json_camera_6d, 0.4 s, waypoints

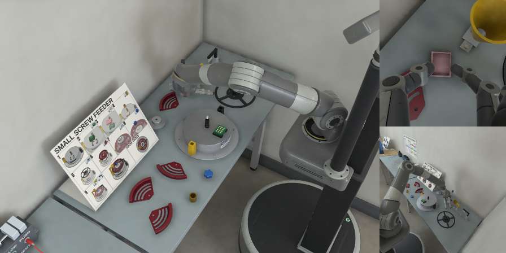R -21 -181 2034, 1 11 99, 100 -4 -1, 28, tips 0 -27 176, 30 125 157, 0 24 178, -30 124 158. Base. Camera 1415, 0 -68 -74
{"arm": {"position": [-0.021, -0.181, 2.034], "rotation": [-0.035, -0.994, 0.107, 0.999, -0.036, -0.010], "gripper": 0.028, "thumb": [0.000, -0.027, 0.176], "index": [0.030, 0.125, 0.157], "middle": [0.000, 0.024, 0.178], "ring": [-0.030, 0.124, 0.158]}, "base": [0.000, 0.000, 0.000]}

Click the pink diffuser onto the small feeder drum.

{"arm": {"position": [-0.021, -0.174, 2.041], "rotation": [-0.035, -0.993, 0.116, 0.999, -0.036, -0.010], "gripper": 0.029, "thumb": [0.000, -0.026, 0.175], "index": [0.030, 0.125, 0.156], "middle": [0.000, 0.025, 0.178], "ring": [-0.030, 0.125, 0.157]}, "base": [0.000, 0.000, 0.000]}
